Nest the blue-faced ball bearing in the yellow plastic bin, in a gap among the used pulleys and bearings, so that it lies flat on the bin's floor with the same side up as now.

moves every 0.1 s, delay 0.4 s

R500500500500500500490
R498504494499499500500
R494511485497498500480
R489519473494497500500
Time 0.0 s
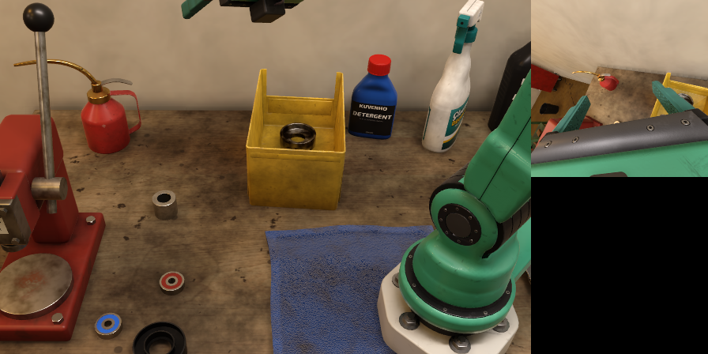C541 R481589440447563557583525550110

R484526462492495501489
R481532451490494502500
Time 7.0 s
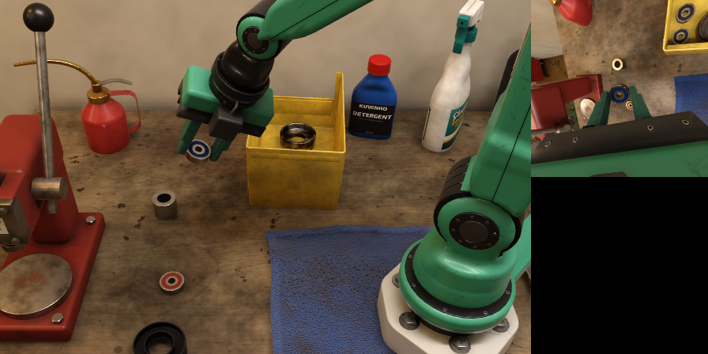C541 R474621403459589521591539512034

R540498548488517487500
R542504547488518488500
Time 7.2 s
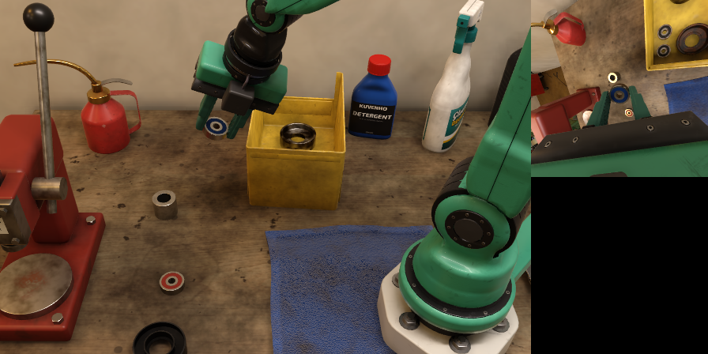C541 R480618412466591523594535501034

R544510546488518489500
R543517541490517492500
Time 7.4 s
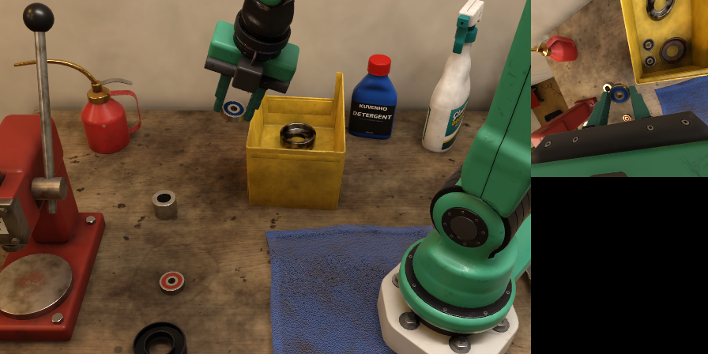C541 R486617420475594522595528490034

R540522534492515494500
R532523525495511497500
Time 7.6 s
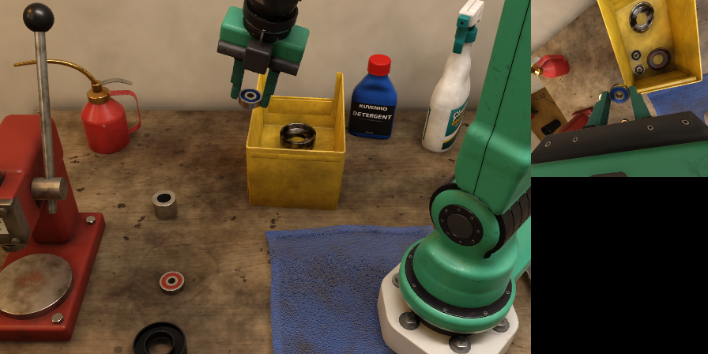C541 R492616427483597517596520479034

R524521517497508498500
R514514510
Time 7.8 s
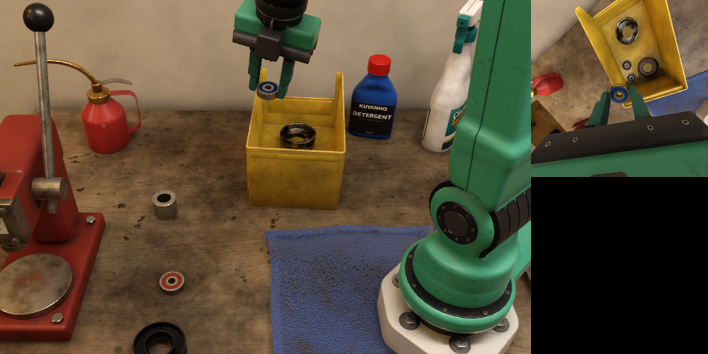C541 R499618434490599512594513468034

hold
R502503502500501500500
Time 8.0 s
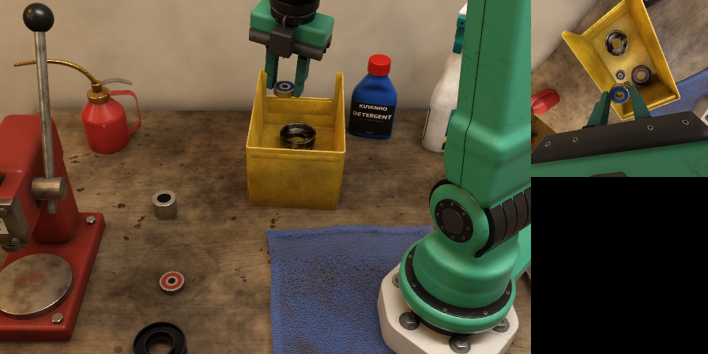C541 R505621439494599509591509460034

hold
hold
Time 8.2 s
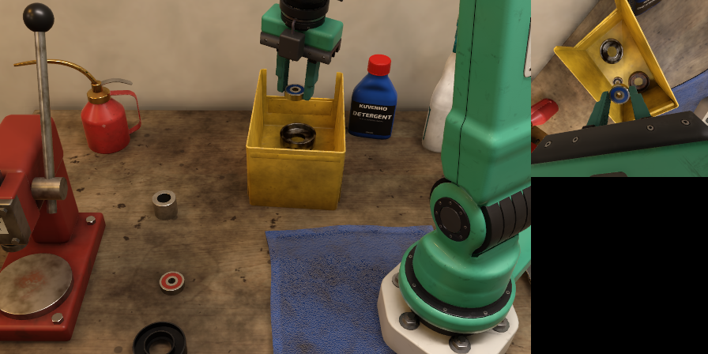C541 R509625442496600508590507456034

R500500500
R500506500500499500500
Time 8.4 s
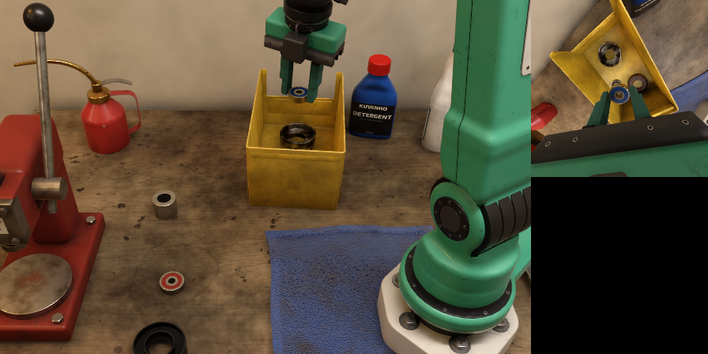C541 R510626443496600507589507456034

R500516501500497500500
R500529501500495500500
R500542502500495500500
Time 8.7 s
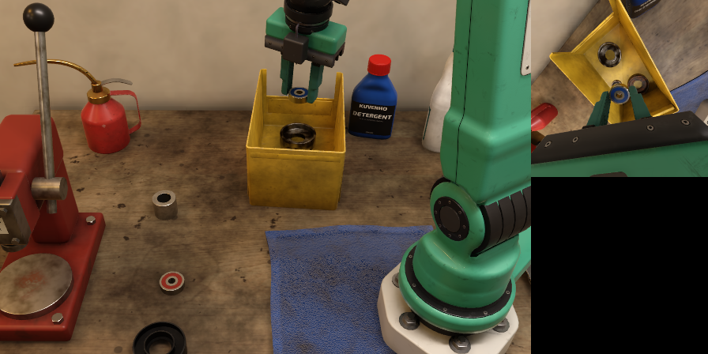C541 R510626443496600507589507455034

R500551502500495500500
R499555503
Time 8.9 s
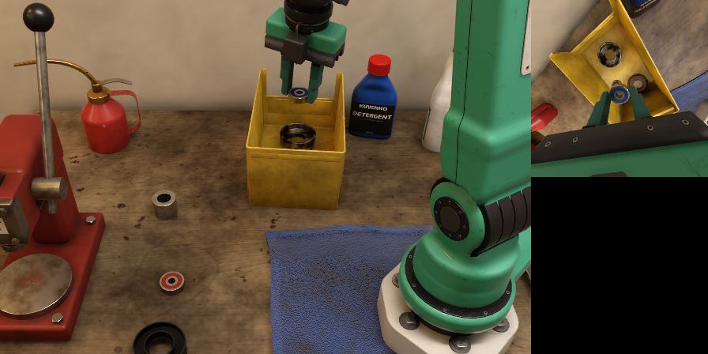C541 R510626443496600507589507455034

R499553502
R499545502
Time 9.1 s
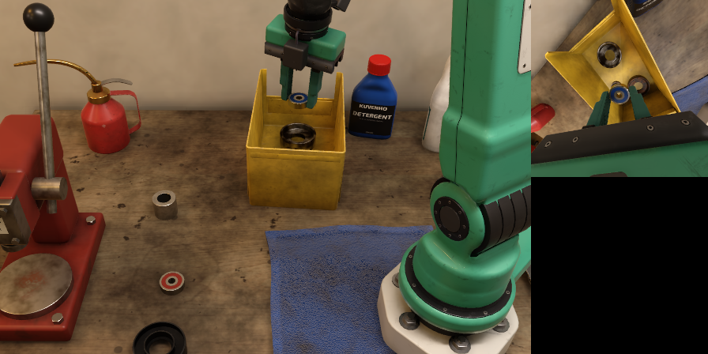C541 R510630443496600507590507457034

R499537501
R499530501
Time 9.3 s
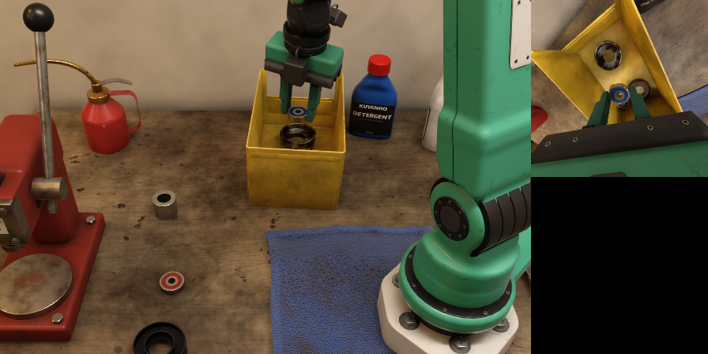C541 R510638443496600507591507460034

R500523501
R500517501
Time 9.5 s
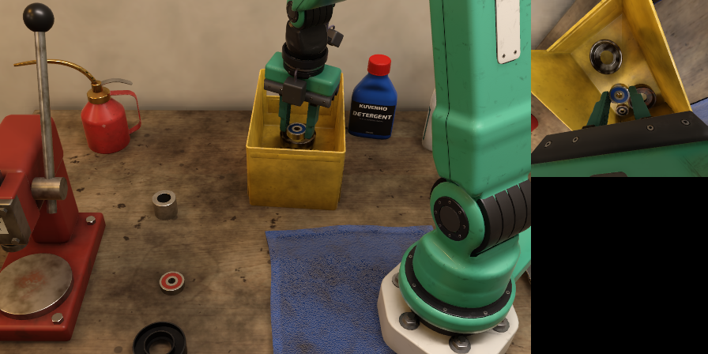C541 R509647444496600507592506461034

R500512501
R500508501
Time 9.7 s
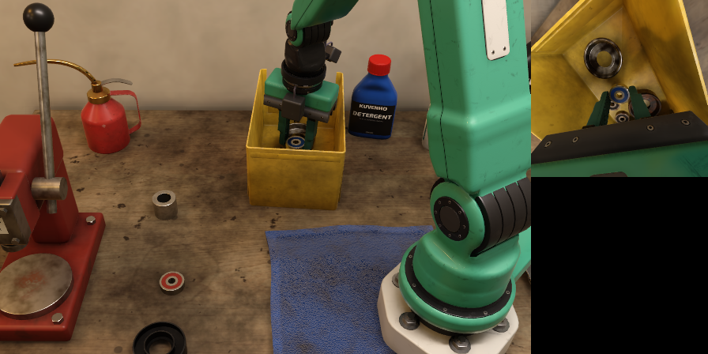C541 R509653444496600507592506461034

R500505500
hold
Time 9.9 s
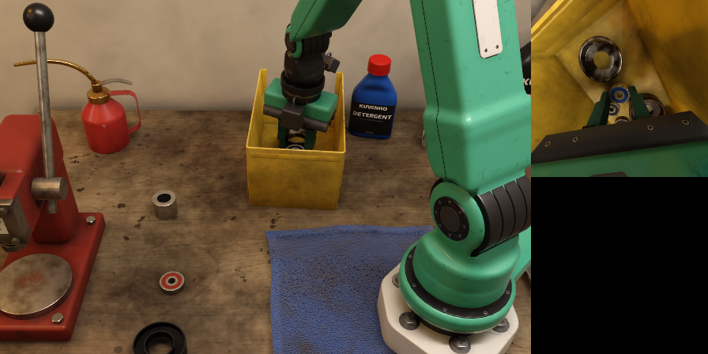C541 R509658444496600507592506461034

R500501500
R500500500500500500500
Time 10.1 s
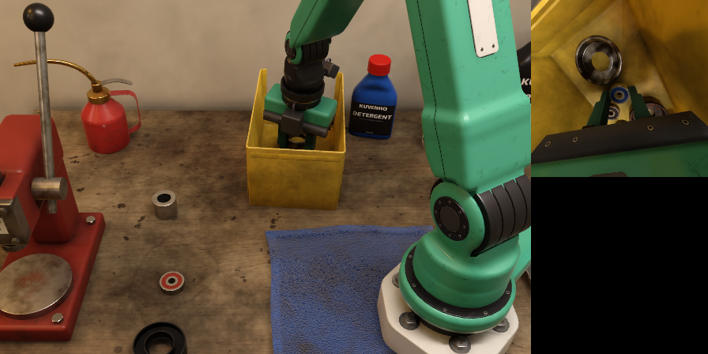C541 R509660444496600507592507461034

hold
hold
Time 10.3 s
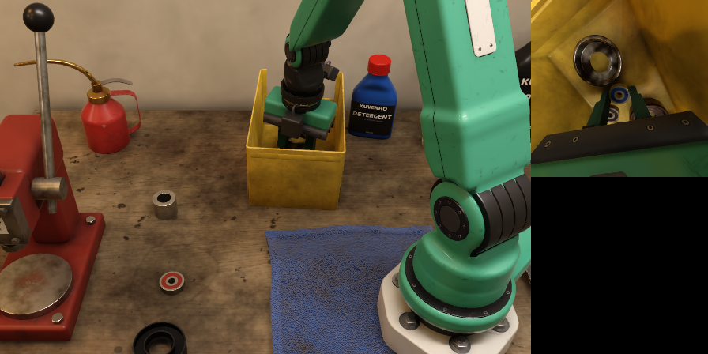C541 R509661444496600507592507461034

R500500500500500500510
R500500500500500500509
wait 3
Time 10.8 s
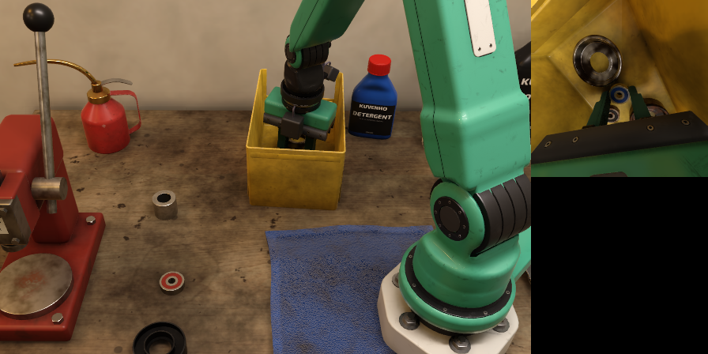C541 R509661444496600507592507461034

hold
R500498500
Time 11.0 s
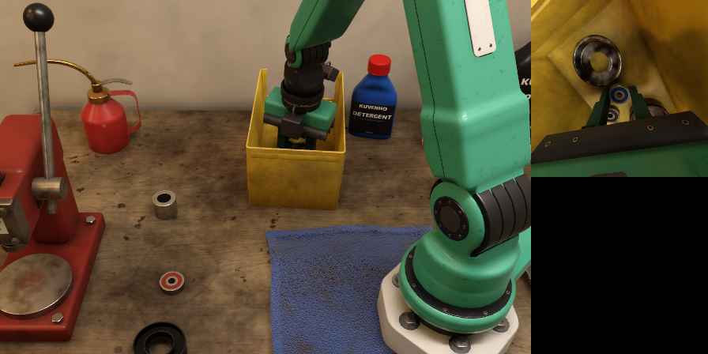C541 R509661444496600507592507461044

R500495500
R500487499
R500477499
R501465499
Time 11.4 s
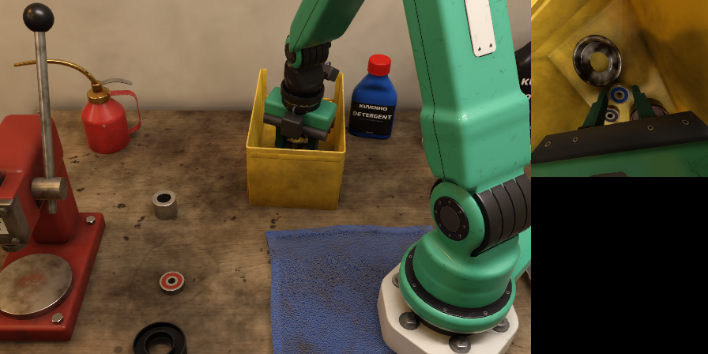C541 R509661444496600507592507461043

R501453498
R501443498
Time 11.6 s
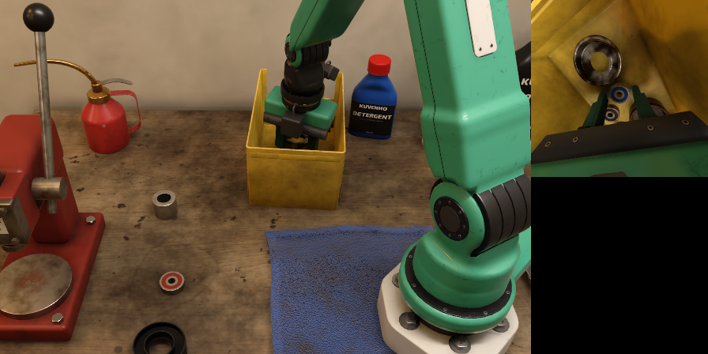C541 R509660444496600507592507461043

R501437497
R502435496503500502517
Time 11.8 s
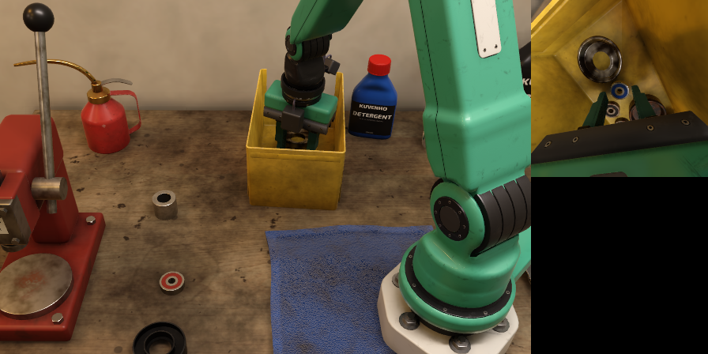C541 R509657444496600507592507461043

R502435496509500505500
R503438495514500508540
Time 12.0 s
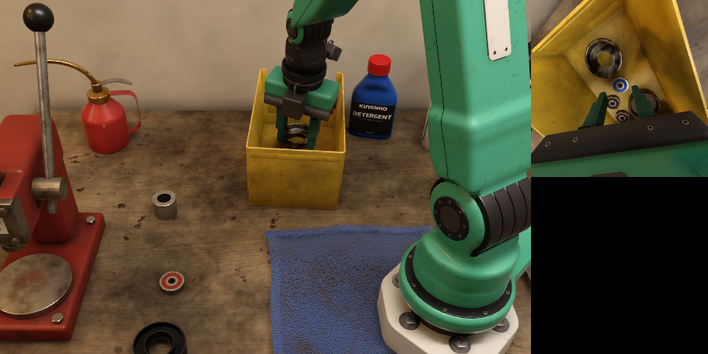C541 R509649444496600508592507461043

R504443493518500510530
R505453492519500511529
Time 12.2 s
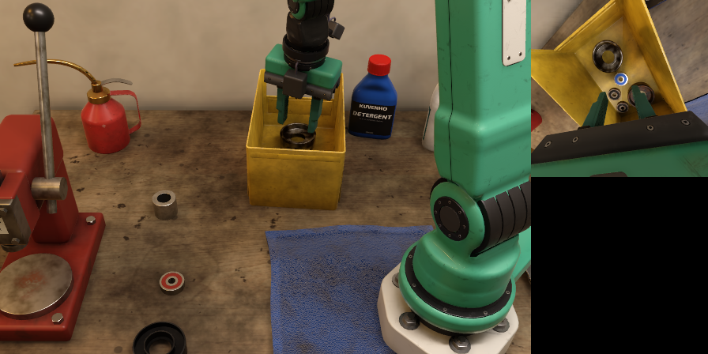C541 R509639444496600508592507461043

R505464492518500510500
R503476494513500507500
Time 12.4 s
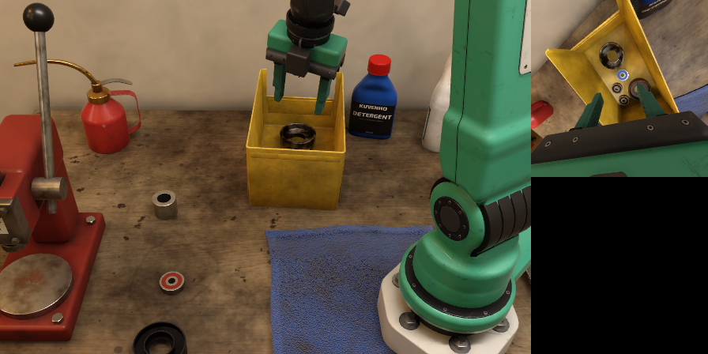C541 R510628443493599513592512462071

R502487497508500504500
hold
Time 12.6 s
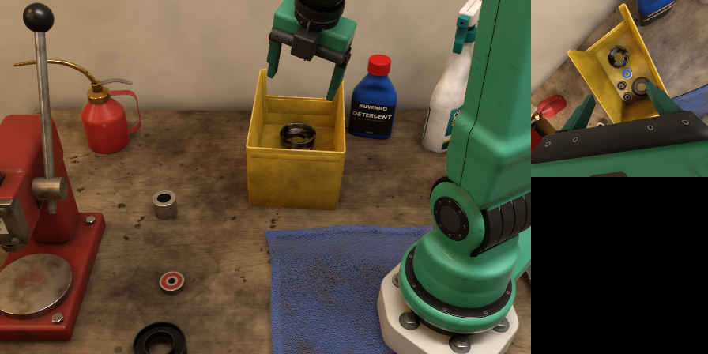C541 R510619442487596523591521464101

hold
hold
